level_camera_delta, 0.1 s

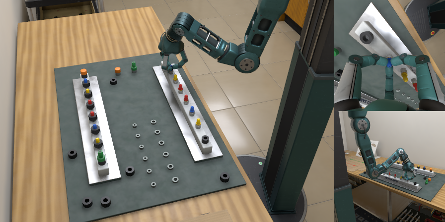R 18 868 1250, 0 100 0, 56 0 -83, 8, tips 0 -12 135, 11 6 136, -10 6 136. Base. Camera 1804, 0 66 75, 100 0 0

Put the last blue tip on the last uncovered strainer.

R500500500500501500492t500501499i498498499m502499499 B500500500
